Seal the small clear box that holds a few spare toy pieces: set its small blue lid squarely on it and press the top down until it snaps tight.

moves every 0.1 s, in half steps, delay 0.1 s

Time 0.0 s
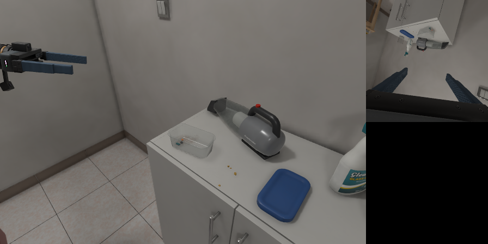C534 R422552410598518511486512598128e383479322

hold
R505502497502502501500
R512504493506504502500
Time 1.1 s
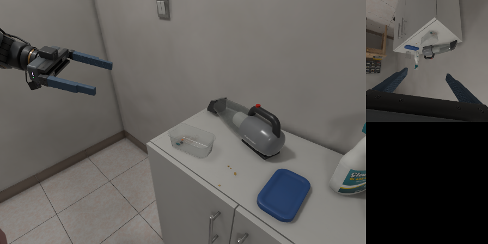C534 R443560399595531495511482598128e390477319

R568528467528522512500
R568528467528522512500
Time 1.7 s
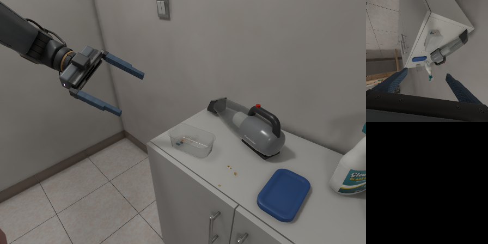C534 R465569389587547484538458582128e397476315

R565528469527524514500
R565528469527524514500
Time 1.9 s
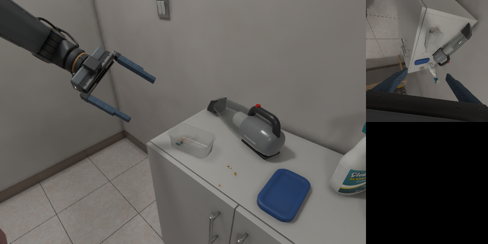C534 R472572386583553482547452574128e399476313

R566526471528522512500
R566526471528522512500
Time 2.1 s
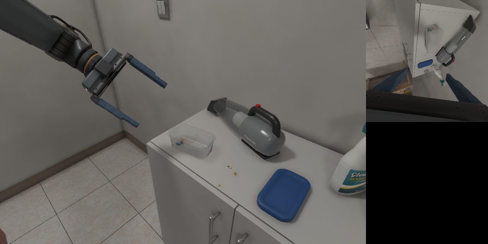C534 R478575383578559480556448565128e401475312

R566526471528522512500
R566526471528522512500
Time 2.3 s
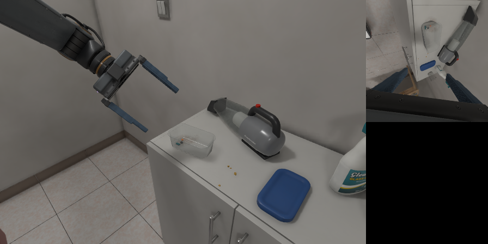C534 R485578380574564480563444554128e403475311

R565526471527522514500
R564526473527522514500
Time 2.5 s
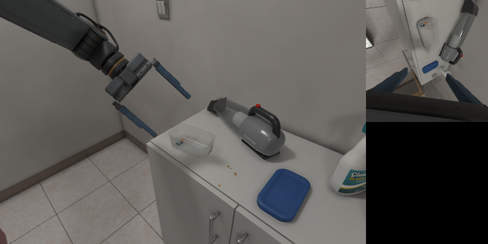C534 R492581376569570481570443543128e405475310

R566526473528522512500
R566526473528522512500
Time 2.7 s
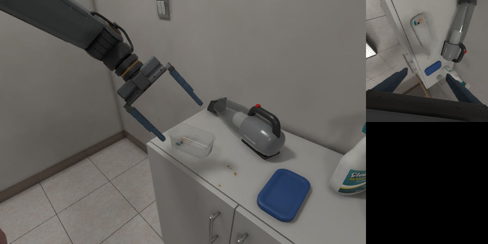C534 R499584374564575483576443531128e408475309

R566526473528522512500
R566526473528522512500
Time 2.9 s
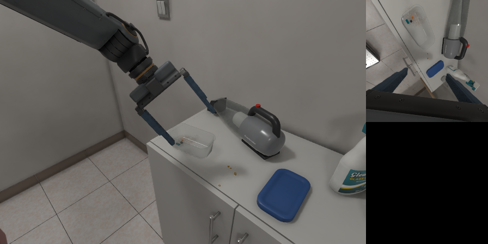C534 R506587371559579485580444519128e410476309

R566526473528522512500
R566526473528522512500
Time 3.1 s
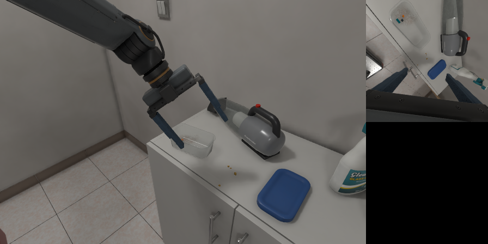C534 R513589368554583489584446506128e414476309

R565524475528522512500
R565524475528522512500
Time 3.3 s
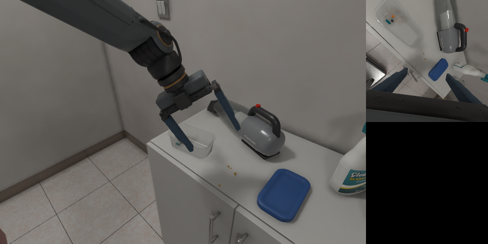C534 R520592365549587493587450494128e417477309

R565524475528522512500
R566526473526522512500
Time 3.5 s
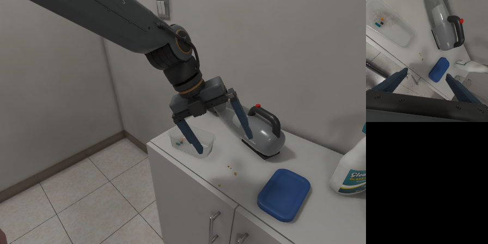C534 R527595363545589498588456482128e422478309

R566524473528522512500
R567524476528522512500
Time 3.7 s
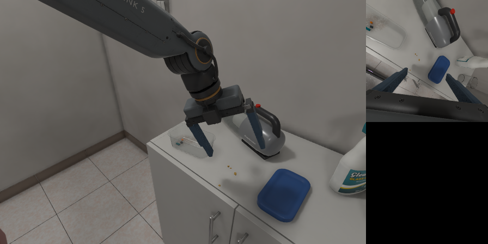C534 R533597360541591504588462471128e427479309

R567524476528524512500
R567524478528522512500
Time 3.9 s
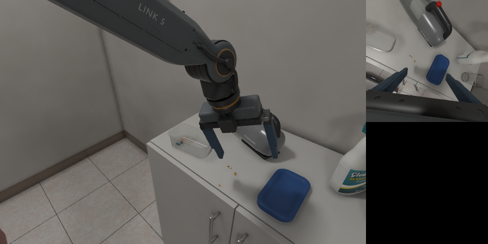C534 R540600357537592510587470460128e432481308

R567522476528522512500
R567522476528522512500
